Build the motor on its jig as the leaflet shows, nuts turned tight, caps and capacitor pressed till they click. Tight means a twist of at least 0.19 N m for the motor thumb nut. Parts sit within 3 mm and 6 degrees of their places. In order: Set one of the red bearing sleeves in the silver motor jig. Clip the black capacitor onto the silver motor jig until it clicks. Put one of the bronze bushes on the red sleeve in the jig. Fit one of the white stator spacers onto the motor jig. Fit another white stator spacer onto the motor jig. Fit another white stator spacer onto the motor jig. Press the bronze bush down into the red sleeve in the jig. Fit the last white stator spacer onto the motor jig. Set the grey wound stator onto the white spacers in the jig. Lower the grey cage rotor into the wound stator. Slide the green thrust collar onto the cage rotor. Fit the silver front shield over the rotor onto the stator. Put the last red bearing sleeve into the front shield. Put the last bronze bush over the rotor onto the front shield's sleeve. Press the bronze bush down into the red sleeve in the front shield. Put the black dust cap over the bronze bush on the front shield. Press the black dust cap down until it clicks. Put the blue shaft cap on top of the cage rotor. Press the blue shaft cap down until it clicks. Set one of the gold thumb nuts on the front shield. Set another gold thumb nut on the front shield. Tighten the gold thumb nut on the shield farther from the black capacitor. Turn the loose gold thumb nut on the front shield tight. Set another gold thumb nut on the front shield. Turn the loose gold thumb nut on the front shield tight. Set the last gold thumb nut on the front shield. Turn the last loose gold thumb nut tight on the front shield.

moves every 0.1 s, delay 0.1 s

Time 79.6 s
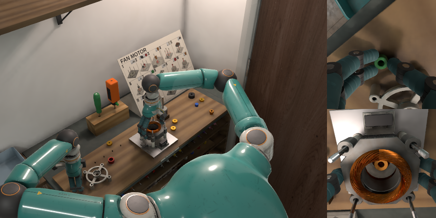C540 R484740506500600500430500429091t500445645i512553647m488553647e557688519 L415754443500600496491504600010t500516645i512488646m488488646e398680375

Rt500496500i500503500m500503500
Rt500498500
hold
R500499500t500501500
R500495500
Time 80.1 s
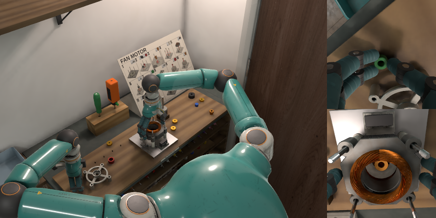C540 R484740506500600500430499429100t500441645i512557647m488557647e557688519 L415754443500600496491504600010t500515645i512489646m488489646e398681375

R500484500
R500474500499501500500t500505500i500496500m500496500
R501473504494503501500t500512500i500489500m500488500
R502477510487506502500i500488500
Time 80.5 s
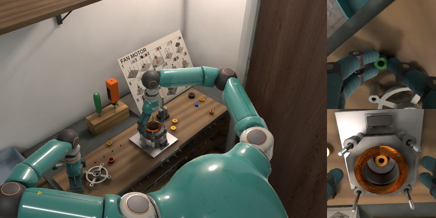C540 R484734506500600499429499429098t500442645i512557647m488557647e557686518 L415754443500600496491504600010t500515645i512489646m488489646e398681375

R504483515481511503500t500508500i500488500m500488500
R505487518478514504500t500505500i500488500m500488500
R506491518476515505500t500504500i500488500m500488500
R506494519475517505500t500505500i500488500m500488500
